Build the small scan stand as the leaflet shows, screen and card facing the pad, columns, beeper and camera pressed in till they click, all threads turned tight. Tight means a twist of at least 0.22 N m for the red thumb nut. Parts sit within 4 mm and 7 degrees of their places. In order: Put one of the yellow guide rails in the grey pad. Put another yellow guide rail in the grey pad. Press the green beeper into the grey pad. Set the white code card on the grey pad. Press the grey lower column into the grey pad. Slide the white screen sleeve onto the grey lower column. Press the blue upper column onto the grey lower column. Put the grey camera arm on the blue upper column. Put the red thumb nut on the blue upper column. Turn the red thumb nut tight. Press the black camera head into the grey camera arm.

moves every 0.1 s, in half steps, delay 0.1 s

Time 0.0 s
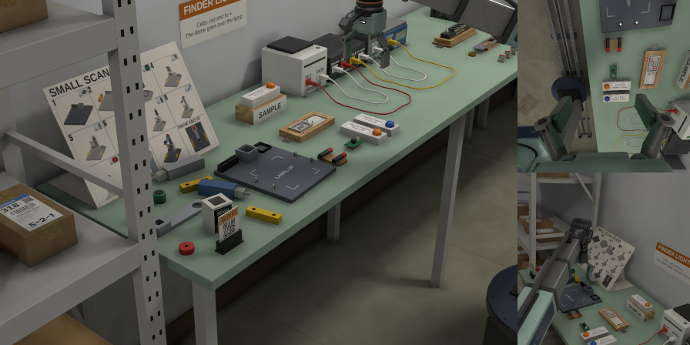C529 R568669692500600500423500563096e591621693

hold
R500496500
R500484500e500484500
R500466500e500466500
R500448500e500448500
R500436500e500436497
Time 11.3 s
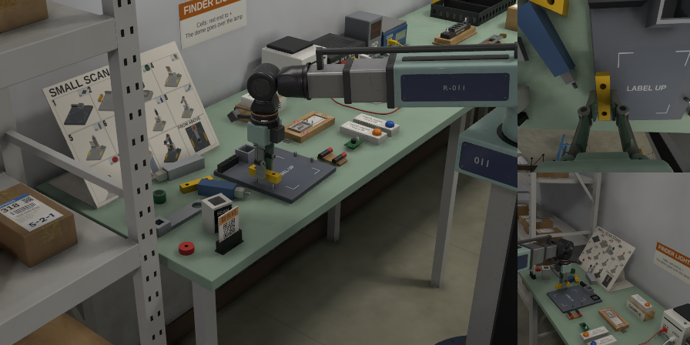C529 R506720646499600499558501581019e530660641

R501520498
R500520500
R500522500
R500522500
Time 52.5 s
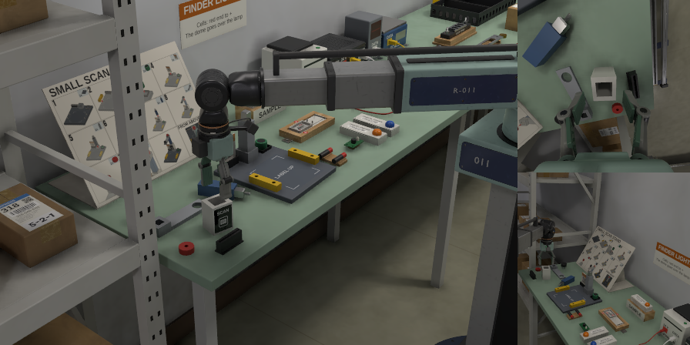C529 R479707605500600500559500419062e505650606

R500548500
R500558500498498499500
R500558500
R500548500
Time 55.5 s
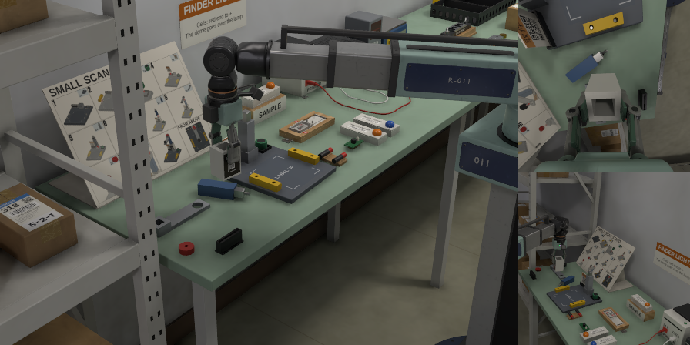C529 R483698627500600499567499425045e509641627

R524440617502486501500
R522440615502486501500
R522440615500488500500
R522440615500488500500
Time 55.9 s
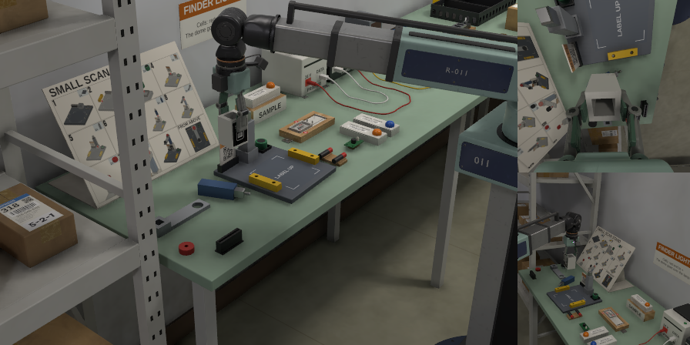C529 R488687649500600499573500432045e512632644

R522440615501486498500
R522444613501486498500
R520466601501488498500
R517494586500490500500
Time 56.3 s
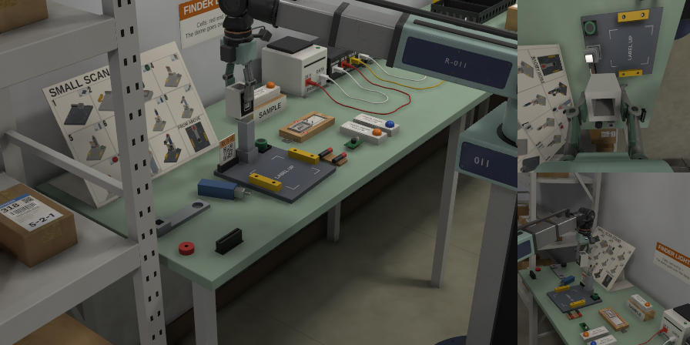C529 R491677668500600499578499438045e514624660

R513522558
R506538532
R503532512
R500520503
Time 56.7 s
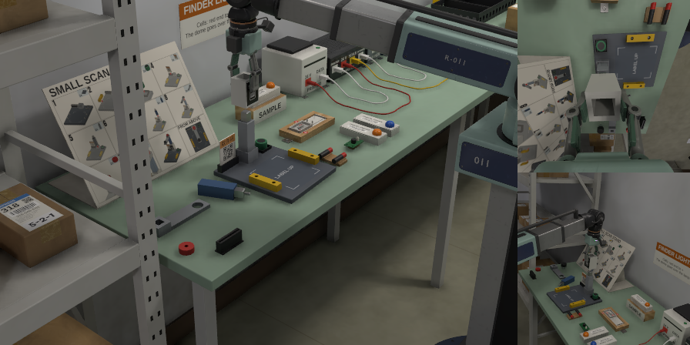C529 R494678680500600499581499441045e516625671

hold
R500500500
hold
hold
R500508500
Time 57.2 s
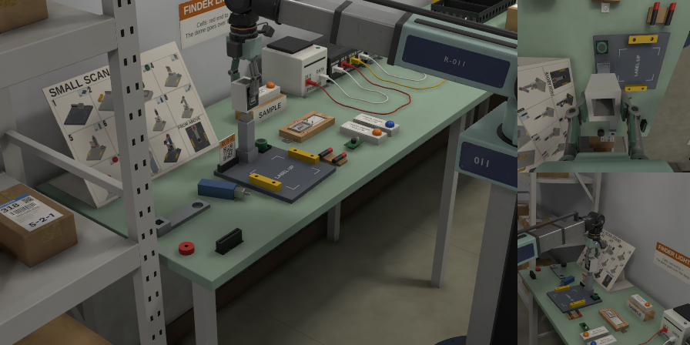C529 R494680680500600499581499441045e516627671

R501518498
R503532500502500501500
R500538500
R500538500
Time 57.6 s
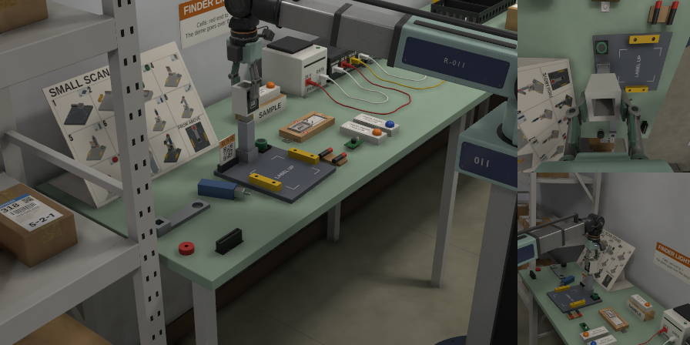C529 R494684680500600500581500441045e516629671

R500534500
R500526500
R500524500
R500530500
